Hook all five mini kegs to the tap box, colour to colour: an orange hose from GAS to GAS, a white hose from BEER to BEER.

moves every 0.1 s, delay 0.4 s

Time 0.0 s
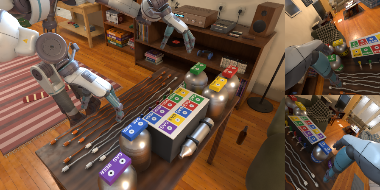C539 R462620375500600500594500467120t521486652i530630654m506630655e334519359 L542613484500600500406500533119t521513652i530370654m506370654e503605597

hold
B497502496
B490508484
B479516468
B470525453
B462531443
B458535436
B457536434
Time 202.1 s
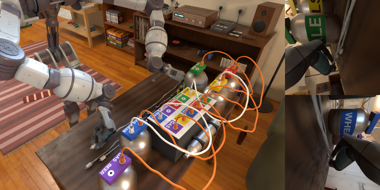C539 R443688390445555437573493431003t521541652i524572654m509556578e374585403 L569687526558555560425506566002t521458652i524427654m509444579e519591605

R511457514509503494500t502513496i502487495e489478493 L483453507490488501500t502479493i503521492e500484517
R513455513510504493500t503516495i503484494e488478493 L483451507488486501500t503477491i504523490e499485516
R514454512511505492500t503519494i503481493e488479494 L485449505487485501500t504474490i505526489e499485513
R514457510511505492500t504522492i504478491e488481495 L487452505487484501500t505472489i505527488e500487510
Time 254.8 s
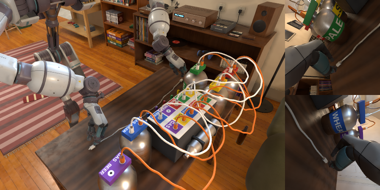C539 R439685394463579451574493433009t521538653i524579655m508554592e353577396 L562684532534590528426508566009t521463653i523421655m509446593e516572631

R502497502491501508500e524500507 L498499497515498488500e505513470
R501497501492500507500 L498499497513499489500
R502497502493500506500 L497499498511499491500
R500497501495501504500 L498499499509499493500
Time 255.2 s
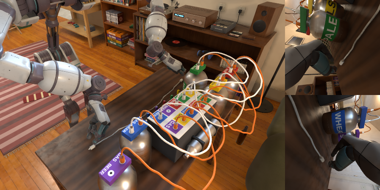C539 R439682394454567442574493433009t521538653i524579655m508554592e363578399 L561682532548574547425507566009t521463653i523421655m509446593e519575618

R500498501496501503500 L499499499507499495500
R500499500 L499500500505499496500
L499500500
R500500500500500501500
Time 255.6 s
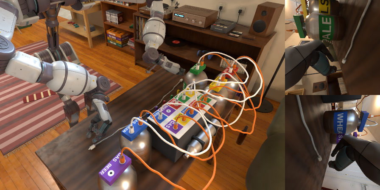C539 R439681395448557436574493433009t521538653i524579655m508554592e370579401 L561680532556559558425507566009t521463653i523421655m509446593e520579609

hold
hold
R500509499500502500500 L505509497500498501500
R500522497500507500500e511516506 L512523493500495501500
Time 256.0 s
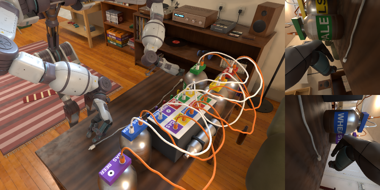C539 R439680395447555435574493433009t521538653i524579655m508554592e372579401 L561680532558554561425506566009t521463653i523421655m509446593e521580606

R500531497500507501500e514521508 L513531492500495500500
R502528498e510519507 L508529495
R501520500e505513505 L502521499
R499514501500500499500e503509504 L499514501
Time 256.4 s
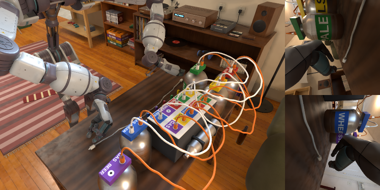C539 R439684394444554438571493430009t521538653i524579655m508554592e374582403 L563684531556555563423506563009t521463653i523421655m509446593e521582603

R498511501 L498511501
R500511500 L499510500
R501509499 L500508500
Rt501499501 L501504500
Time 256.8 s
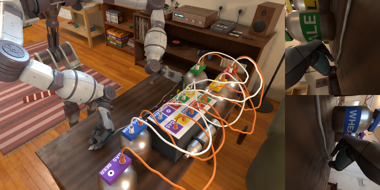C539 R439693394441554440568493427009t521538653i524579655m508554592e377588405 L565694530554554564421506561009t521463653i523421655m509446593e520588597

R500503500t503500501
Lt503500501
Li500501500
Rt503504500i500497500 Lt503497500i501504500
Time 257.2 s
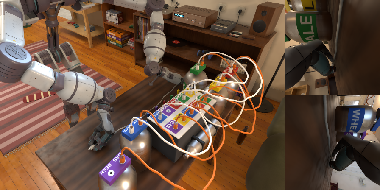C539 R439696394441554440568493427009t519538653i523579655m508554592e377590406 L564696530555554564421506562009t519463653i523421655m509446593e519590596

Rt503505500i501495500 Lt503494500i501505500
Rt503506500 Lt502494500i501506500
Rt503506500i501494500 Lt502494500i501507500
Rt502506500i501493500 Lt502494500i501508500
Rt502506500i501492500 Lt502499500i501506499
Rt502506498i501491497 Lt502490497i502513496m500500499
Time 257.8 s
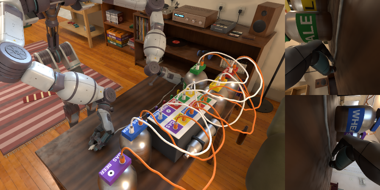C539 R439696394442554439568493427006t519540653i523578655m508554592e377590406 L564696530555554564422507562006t519460653i523423656m509446593e519590596

Rt503514495i503483494m500500497 Lt503482494i504521492m500501496
Rt504522492i504475490m500499496 Lt504476491i505527489
Rt504523491i505473489 Lm500500496
Rm500500496 Lt504477491i505528489m500500496
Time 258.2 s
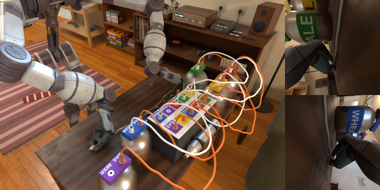C539 R439696394442554439569492428002t519544654i523576657m508554592e377590406 L564696530555554564422507562002t520458654i523425657m509446593e519590596

Rt504522492m500500496 Lt504477492m500500496
R499502500i505473490m500500496 L499502501t504478492m500500496
R499499500m500500496 L499500501
R499496501 L500497501m500500496
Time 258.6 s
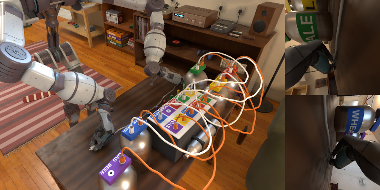C539 R439696394442554439569492428000t520546653i524575656m508553589e377590406 L565696530555554564422507562000t520455653i524426656m509446588e519590597

R499492501m500500496 L500493501
R500486500 L500486501t504481494i503524491m500500497
R500481500t504515495i501480493m500501497e498486496 L500481500t503488496i501517494m500499497e502487506
R499485500t503509498i500486496 L500484500t503490497i501515495e502488503
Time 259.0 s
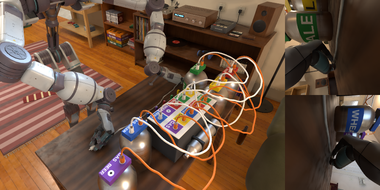C539 R439695394442554439569493428000t520546653i526575656m508554583e377589405 L564695530555554564422507562000t520455653i525426656m509446583e519589597

Rm500502498 L500492500m500498499
R500499500t503511497 Lt503488497i502514496
Ri501488496
hold
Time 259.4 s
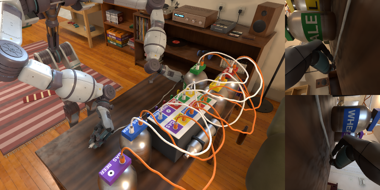C539 R439689394442554439569493428000t520545653i525575656m508554580e376585404 L565689530555555563422507562000t520456653i524427656m509445579e520585599

hold
R500490501t503515495i502486495 L494491500t503485496i503515495
R501479502500501500500t504517495i503484495 L488481498499499500500t503483495i503517494
R501468503501502498500 L483472497497498501500
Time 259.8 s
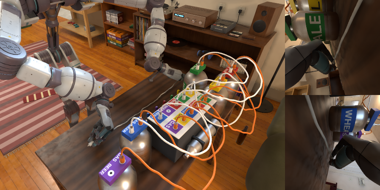C539 R439688394442554440569493428002t520543654i524574656m508556578e375585404 L565688530555554564422506562002t520458653i524427656m509444579e520585599

R501463503503503496500e489479492 L479469496495496501500t503483495e501486507
R500455502504505493500t503516495i502483494e484474491 L477463493493493502500t504479493i503520492e502485506
R499450501505508491500t503519494i502479493e479474490 L476458491490490503500t504476492i503523491e501486506
R498448499506509490500t504522492i504476491e475476490 L476455488488488503500t504473490i504526489e501487506
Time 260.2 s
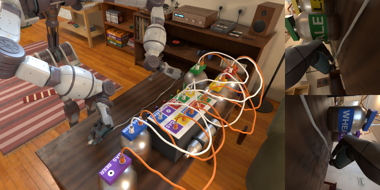C539 R440683394441554440568493427001t520544653i524574656m508556578e373581402 L561683529554555564421507561001t520457653i525427656m509444579e521582602

R498447497506510489500t505526490i505474489e473476491 L478453486487487503500t505470489i505529488e501487503
R498448495506510488500t505529489i505471488e472478492 L482454484487487503500t506467487i506532486e501488500
R499450493507511488500t506531487i504468486e472480493 L486455482486487504500t506466486i506533485e501488498
R499454492507511488500t506533486i504467485e473483495 L488459481486487504500i505534484e502489495
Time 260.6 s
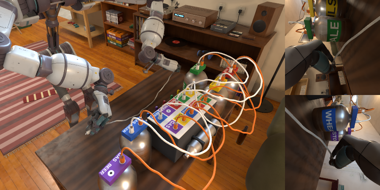C539 R439664396443564448561490421000t520544653i524574656m508556578e365570398 L552668527546565561415511552001t520457653i524428655m509444579e521576605

R499455490507510488500t507533486e475484496 L491460480486487504500t507467486
R500457488506510488500t507530488i506470487e474486496 L494461478486487503500
R501458486506510488500t506523492i504476491m500500499e476487497 L496463477486487503500t507470488i505531486
R502459485507510488500t506517495i503483494e479488498 L497465476486487503500t507476491i504525490m500500499
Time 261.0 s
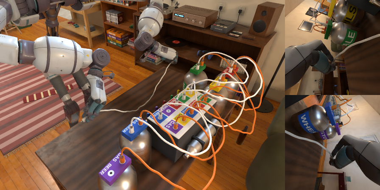C539 R439643394449578463547488412000t519545653i524573655m508556578e353562396 L543650520532578554407515533000t519456653i525428656m509444579e522571605

R502460483507510488500t506516495i503484494e480489499 L500466475486487504500t506483495i502518494m500500498e502487487
R503462481507510488500t505516495e483491499 L501468474486487504500t505484495i501517494m500500499e501476484
R504462479506511488500m500500501e484491499 L503468472486487503500e500467481
R506464477506510487500e488492500 L503470470486488503500m500500501e499466481
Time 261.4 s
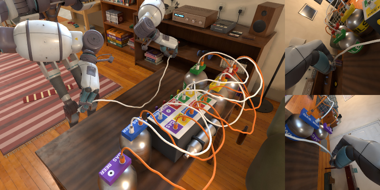C539 R439626390460589476532489406000t519545653i524574655m508556578e343556395 L540634510519589541402515512000t519456653i525427656m509444579e522568602

R507467475506510487500e490493500 L504472470486488503500t504482494i503519493e499475483
R509467473506510487500 L505473467485487503500t505478493i504522492e499486482
R511468471506510488500t503518494i502482494 L506477466485487503500t505475491i504525490e499494479
R513469468506510488500t504521493i503478493 L507478462485488503500t506472489i505528488
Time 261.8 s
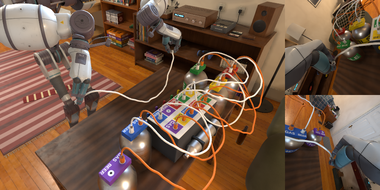C539 R442610382474596490516494401001t521544653i524574655m508556578e337552395 L540621498507597525401510491001t520457653i524427656m509444577e522557595

R515473465507510487500t504518494i503482494 L507481460486488503500t506469488i506531487
R517476461506510487500t504521493i504478492 L506484455486488503500t507466486i507533485
R519479458506510487500t504524491i504475490 L504488451486488503500
R522485455505509488500t505527490i505472489e516499501 L502495449486488503500e495505463
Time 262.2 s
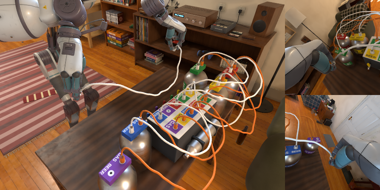C539 R446597371491600502501502400000t520544653i524574655m508556578e335550395 L542611483500600505404501471001t520457653i524427656m509444578e522553586

R524491453505508489500t506530488i506470487e521499502 L500500448487489502500e494505461
R525501454503506492500t506533486i506467485e526502503 L496506448490492501500e492507459
R524512455501504494500e529506503 L491514449494496501500e490511457
R522525460499502496500 L486521451496498499500e488512458
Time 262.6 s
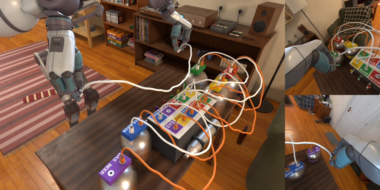C539 R454587355510599511488513402000t520544653i524574655m508556578e340549395 L543605463495599485411489456000t520456653i524427656m509444578e520554572

R517536467497501495500i505467485 L482528455496499496500e488514462
R509546479494500492500 L478533462495500491500e490517472
R500550489491500488500 L475536469493501488500e493520482
R495549498490500486500 L475535476491501486500e495521488
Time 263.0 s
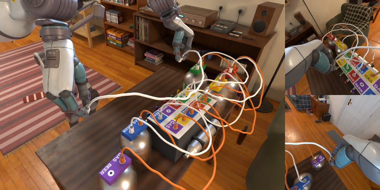C539 R464588336521597515482519404000t520545653i525574656m508556578e352551396 L541608442495596473416481449000t520456653i524427656m509444578e515558554

R493544503490500486500 L477534482491500486500t507469488i506530487e495527491
R494540507492500488500 L481532486492500488500t507470488
R495538507494500490500 L485533489493500490500t506476491i504524490
R497533505495500492500t508530488i505469487 L490529492495500493500t506477492i504523491
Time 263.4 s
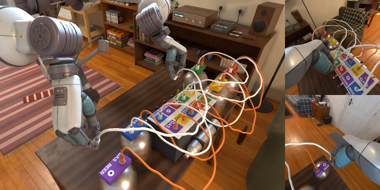C539 R468607328532594508483514402000t519545653i525574656m508556578e345562395 L532622426506594465414487450000t520456653i524428656m509444578e511566544

R498527504496499494500t507523492i504476491m500500499 L493526495496500495500t505483495i503517495m500500499
R499520503498499496500t506516495i502482494 L495519497497500497500
R499514502499500498500t505515495i501483494 L497514498498500498500i503517494m500501500
R499507501 L499507499m500500501
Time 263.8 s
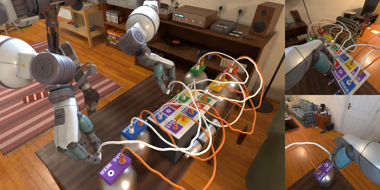C539 R466622329547588497484505401000t519545653i525574656m508556578e334571394 L525635420521587456413496451001t520456653i524427655m509444578e509576541

Rm500500501 Le499498498
hold
hold
hold
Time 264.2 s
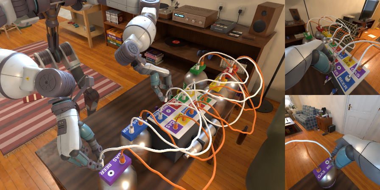C539 R466630330551586495485503401001t521544653i524574656m508556577e331574395 L524642418524585453413498451001t521457653i524427656m509444578e508580540

hold
hold
R500500500
hold
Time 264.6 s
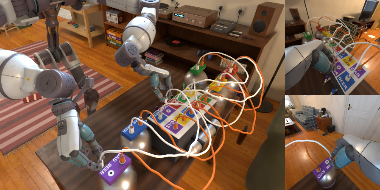C539 R465630330551586495485503401001t521544653i524574656m509556578e332574395 L524642419524585453413498451001t521457653i524427656m509444578e508579540

hold
hold
R508503501499500497500t503519494i503481493 L503502491t503481494i503519493
R515506502498500495500t504520494i504480493 L505505482500500499500t503480493i503521492
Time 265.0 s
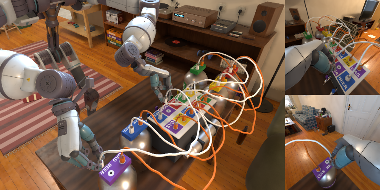C539 R466630330551586495485503401001t521544653i524574656m509556578e332574395 L524642419524585453413498451001t521457653i524427656m509444578e508579540

R516508501498500496500t504522492i504478491 L505507480t503479493
R512507499498501497500t504521493i503480493 L505508485t504475491i504525490
R507506498e505501500 L505506493t504476491i504525491
R503506499499500499500t504520493 L503506499t504479493i504521493e500501499
hold
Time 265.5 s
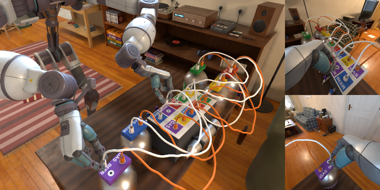C539 R470631331554584493485502401000t521544653i525574656m509556578e334576395 L525643414525585453413498451001t521457653i524427656m509444578e505581535

Li504522492
L500500500499500500500
L500501500
hold
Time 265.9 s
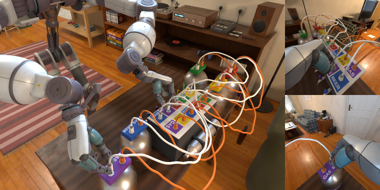C539 R472634330556583492485501401000t521544653i524574655m509556578e336577395 L527646411525585453413498451001t521456653i524427656m509444578e505581534

R500500500
hold
R500501499 L500500500
R500502498 L501502500
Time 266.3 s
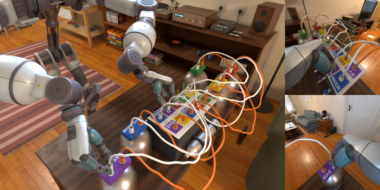C539 R472634330556583492485500401000t521544653i524574656m509556578e336577395 L527646411525584452413498451001t521456653i525427656m509444578e505582534

R500504498 L501504501
R500504498 L502505501
R500505498 L502504500
R500505499 L501504500
R500506499 L500506500
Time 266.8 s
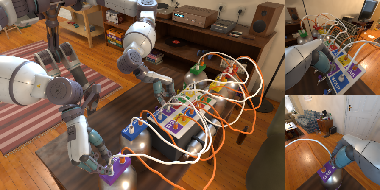C539 R472634329556583492485500401000t521544653i524574656m509556578e336577395 L527647411525584452413498451001t521456653i525427656m509444578e505582534

R501508499t503524491i504475490 L501508499501500500500t504475491i504526490
R501509499t503528489i505471488 L501508498t504471489i505530487
R501508499501500501500t504531487i506467486 Lt504468487i505533485
Rt504535485i506464483 Lt505464484i506537482
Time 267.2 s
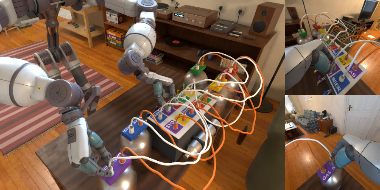C539 R472636329556582492485500401000t521545653i524574656m509556578e336578395 L527648412525584452413498451001t521456653i525427656m509444578e505583535

R502507498t505538482i503460479 Lt506460482i508540480
Rt507540481i506459478 Lt506459480i508541478
L501507499
hold
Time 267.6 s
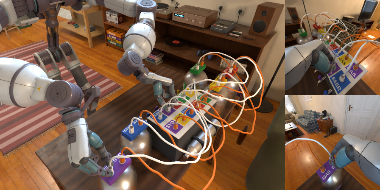C539 R472636329556582492485501401000t521545653i527573656m508556578e337578395 L527648412525584452413499451000t521456653i524427656m509444578e504583534

hold
R502511497 L502510498501500501500
R502515497 L503513498
R502517497 L503515498
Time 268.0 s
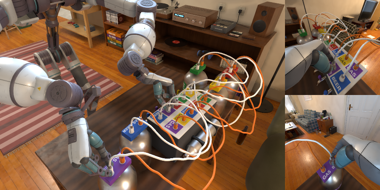C539 R472636329556582492485501401000t519545653i525573655m508556578e337579395 L527649412525584452413498451000t521456653i525427656m509444578e504583534

R502518496501500502500 L503517498
R502520496 L503518497502500501500
R503521496 L503519497
R503523496 L503520497502500502500
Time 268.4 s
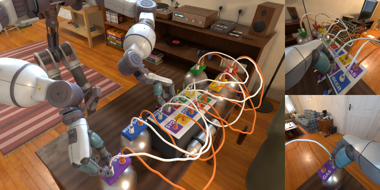C539 R472637329556582492485501401000t519545653i525573655m508556578e337579395 L527649412525584452413498451000t522456653i525427656m509444578e504584534

R503523496 L503521497
R503519496
hold
L503517497
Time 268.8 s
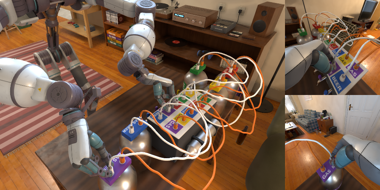C539 R472638329556583492485501401000t520545653i525573655m508556578e338580395 L527650412525584452413498451000t522456653i525427656m509444578e504585534

hold
hold
R502513497t505531487i505468486 L502512498t503468487i505533485e499499499
R501508498501500501500t501511497i501489497 L501507499501500500500t501489497i501512497e501496501
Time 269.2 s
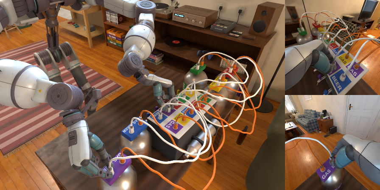C539 R472638329556582492485501401000t520545653i525573655m508556578e338580395 L527651412525584452413498451000t522456653i525428655m509444578e504585534

R501504498500500500500t500499500i500501500 L501503500t500501500i500499500
R500500499 L500500501
R500498499 L501497500
R500494500t500500499i500501500e499493500 L500494500t500500499i500500499
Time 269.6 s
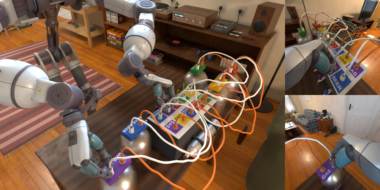C539 R472638329556583493485501401000t519544653i525573655m508556578e337580395 L527650412525584452413498451001t522457653i525427656m509444578e504584534

R496491501t501499500i500503500 L498491504t500502499i500498499
R490489502t502494499i499506499m500499504 L495489509t500505499i499494499m500501504
R484488502t502490500i498508500m500498509 L492488514t500509500i498490499m500502509
R481484502t502489500i498510500m500498509 L491484517t500510501i498490500m500502509
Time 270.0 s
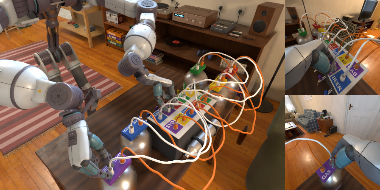C539 R472637328556583492485501401004t519541653i525575655m508556578e336579395 L527649412525584452413498451004t522459653i525426656m509444578e505583535

R480480503t501491500i498509500m500498506 L492478521500500500500t500509500i498491500m500501509e511487519
R480480505500499500500t500495500i499505499m500499504 L493474526t500505500e513484524
R481479507500498500500m500500503 L499473535500502500500e517483535
R481481510500497500500m500500503 L505477544501504500500m500499502e520485547
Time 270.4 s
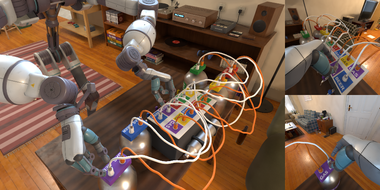C539 R467631329556582492485501401017t521532653i523584655m509554586e330576395 L525643417525584452413498451016t522467653i524416654m509446586e507580539

R481484514501497500500m500501502 L512482551501506500500e520487556
R480486518501496501500m500501502 L515486553501507501500e518488561
R479488519500495501500 L517489554500507501500e515490566
R478491521500494501500m500501501 L517491554500507500500e511491567
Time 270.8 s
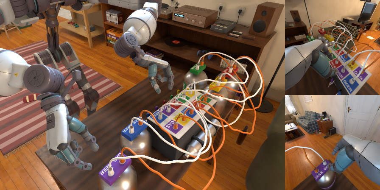C539 R459622332557582493487500401024t521527653i522589654m509553591e320572395 L524632430525584451411499454023t522472653i522411655m509446592e514574553

R479494522500494500500 L518492554501508500500e507492568
R479496522501494500500 L518493554501508500500e503492569
R480498523501494501500 L519494554500508500500e498494569
R481497524500493501500 L519493553500509500500e494494570
